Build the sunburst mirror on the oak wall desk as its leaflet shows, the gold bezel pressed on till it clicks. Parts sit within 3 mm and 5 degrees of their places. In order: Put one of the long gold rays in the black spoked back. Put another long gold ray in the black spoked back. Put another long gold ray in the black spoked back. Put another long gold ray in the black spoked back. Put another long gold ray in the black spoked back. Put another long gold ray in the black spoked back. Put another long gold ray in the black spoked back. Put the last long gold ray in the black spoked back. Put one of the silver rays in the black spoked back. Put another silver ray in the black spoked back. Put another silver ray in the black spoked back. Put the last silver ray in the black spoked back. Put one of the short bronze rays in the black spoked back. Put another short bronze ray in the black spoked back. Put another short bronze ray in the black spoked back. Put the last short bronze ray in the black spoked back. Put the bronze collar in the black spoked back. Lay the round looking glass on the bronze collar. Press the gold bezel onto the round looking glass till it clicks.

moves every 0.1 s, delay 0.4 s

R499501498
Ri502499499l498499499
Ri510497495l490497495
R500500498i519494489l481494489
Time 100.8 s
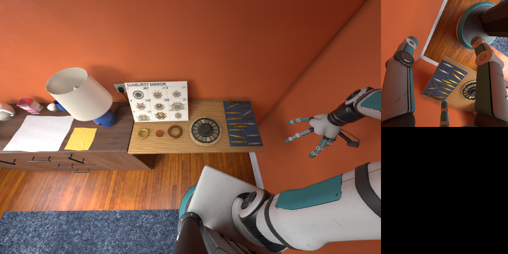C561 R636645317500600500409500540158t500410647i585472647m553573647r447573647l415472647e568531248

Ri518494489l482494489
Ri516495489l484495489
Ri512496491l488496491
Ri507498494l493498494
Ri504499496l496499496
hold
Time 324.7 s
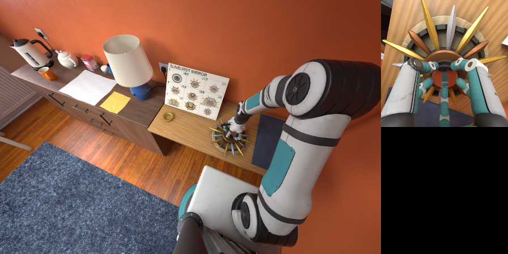C560 R570693351500600500573500569053t500467646i532490647m520529646r480529646l468490646e564545294

R500503499
R500503499
R500502498
R500501498
R500501499
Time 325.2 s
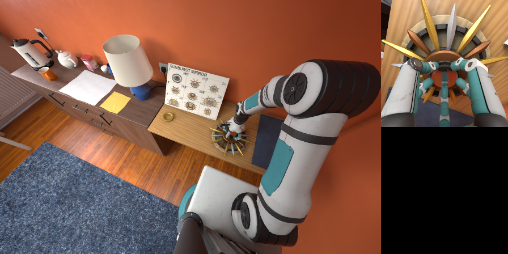C560 R570694351502600499573500569053t500467646i532490647m520529646r480529646l468490646e563546295

R501501499
R501500499
hold
hold
Rt500504499i494502498m496495498r504495498l506502498
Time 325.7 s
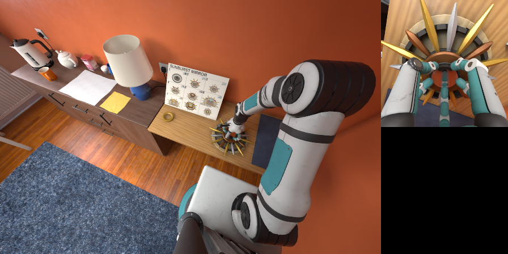C560 R570695351502600499573500569053t500467646i532490647m520529646r479529646l468490646e563547296

Rt500499500i499500500m500499500r500499500l501500500
Ri501500500m501500500r500501500l499500500
Ri501500500m501500500r500501500
Rt500499500i501500500m501501500r500501500l499500500
Ri502500500
Rt500495500i506498500m503504500r497504500l496498500
Rt500495500i507498500m504505500l496498500
Ri508497500
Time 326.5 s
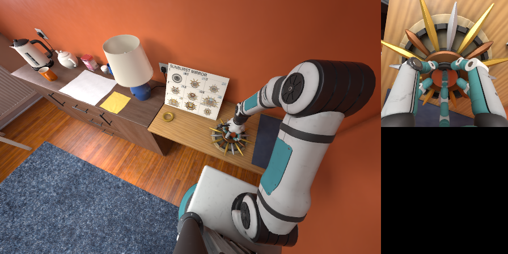C560 R570695351501600499573500569056t500465647i533489647m521530647r478530647l466489647e563547296

Rt500498500r499500500
Ri505498500r500499500
Rm501501500
Ri502499501
Ri500499501
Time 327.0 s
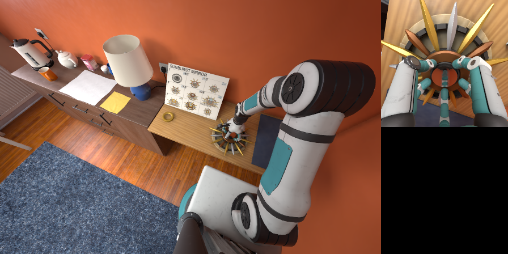C560 R570695351501600499573500569066t500460647i538488646m524534646r476534647l462488647e563547296

hold
R500498499t500496500i503498501m502503500r498503500l496499500
R500495499t500492500i507497500m504505500r496506500l493498500
R500491499t500490500i509497500m505507500r494509500l490497500
R500488499t500489500i509498500m506509500r493510500l489496500
R497489500t500489500i509498500m506509500r493510500l489496500
R491494502m504506500
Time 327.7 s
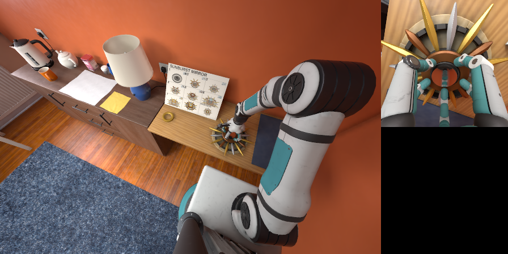C560 R570695351501600499573500569068t500459647i542486647m526535646r476533647l461487647e563547296

R482497506
R472499510r499501500
R461500514
R451499518501500501500
R444499520
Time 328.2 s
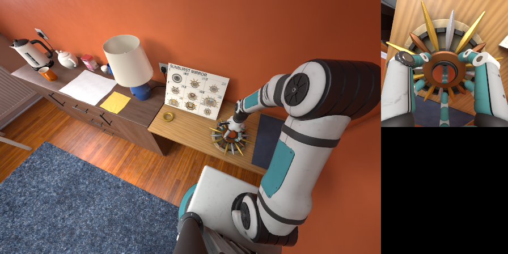C560 R568691351502600499573500569099t500443647i554482647m534547647r467546647l447482647e562545294

R440499521
R439499522
R439499522
R439499522
R439499522
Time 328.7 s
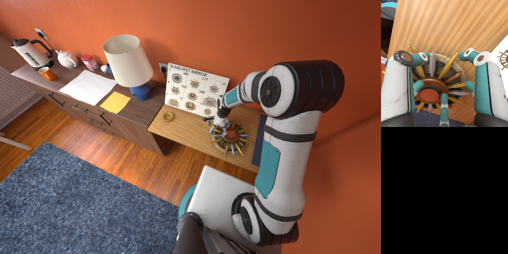C560 R544691360501600499573499568101t500442647i556482647m534547647r466547647l445482647e551548298

R439499522
R439499522
R440499522501500502500
R441499522
R445499520
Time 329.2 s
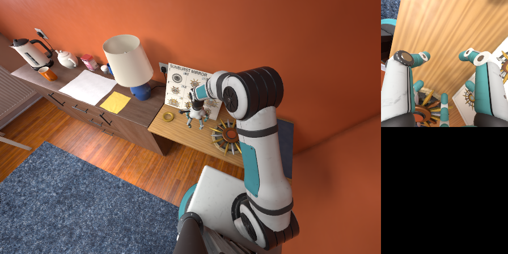C560 R510691373502600499573499568101t500441647i556482647m534547647r466547647l445482647e535558304

R451499517
R461504514
R472513510
R483518506
R491516502
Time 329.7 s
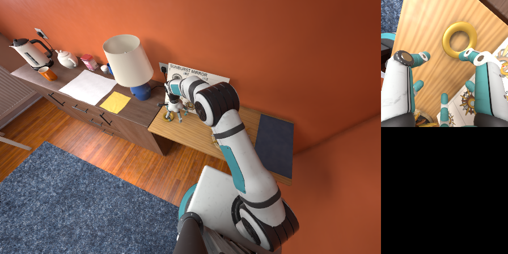C560 R477691386501600499573500568101t500441647i556482647m534547647r466547647l445482647e520575310

R497509500
hold
R501499499
hold
hold
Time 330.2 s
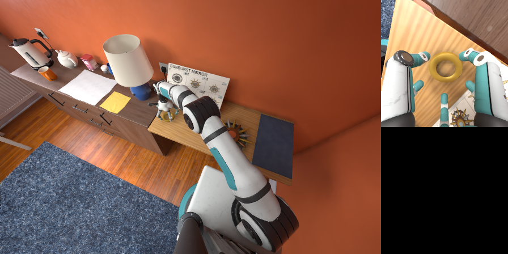C560 R463698391500600500573500568101t500441647i556482647m534547647r466547647l445482647e513591313

R500503499
R500507500
R500509500
R500509500
R501508499
R501506498
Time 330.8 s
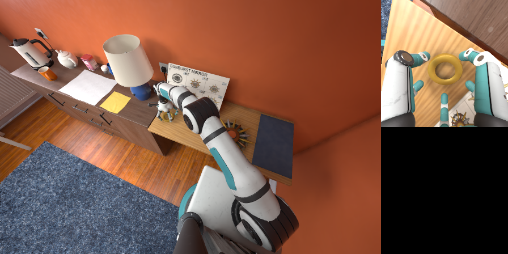C560 R462699392500600500573500568101t500441647i556482647m534547647r466547647l445482647e512592314

hold
hold
hold
Rt500503500i497501500m498497500r502497500l503501500
Rt500507500i493502500m496494500r504495500l506502500
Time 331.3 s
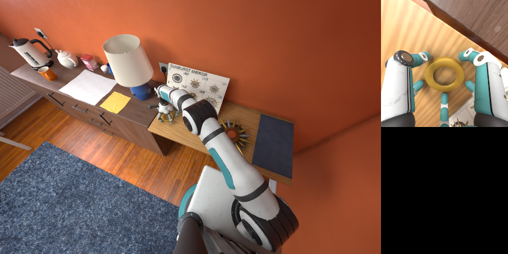C560 R462705392500600500573500568101t500441647i556482647m534547647r466547647l445482647e512596315

Rt500510500i490503500m494492500r506492500l509503500
Rt500507500i493502500m496495500r504495500l506502500
Rt500504499i494502499m496495499r504495499l506502499
Rt500507498i490503498m494491498r506491498l510504498
Rt500509498i487504497m492488497r508488497l513504497
hold
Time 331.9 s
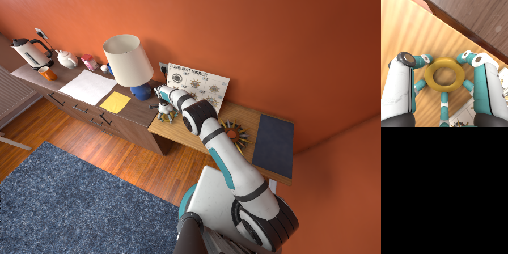C560 R462705392500600500573500568087t500449647i549484647m530542647r470542647l451484647e512596315

Rm493490498r507490498
Ri489504498
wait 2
R500487499
R500475499
R501466499
R502466498
R503477498
R506491496
